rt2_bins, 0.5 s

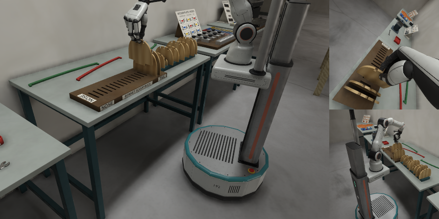R 616 252 1055, -1 -9 -100, 23 97 -9, 3, tips 21 56 176, 33 80 178, 8 79 178, -14 61 79, -31 60 72. Base. Camera 26 1444 1381, 28 -81 -51, -93 -36 6

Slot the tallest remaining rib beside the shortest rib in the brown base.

0 128 142 92 87 130 128 255 128 128 128 128 128 128 128 128 128 128 128 128 128 128 128 128 128 128
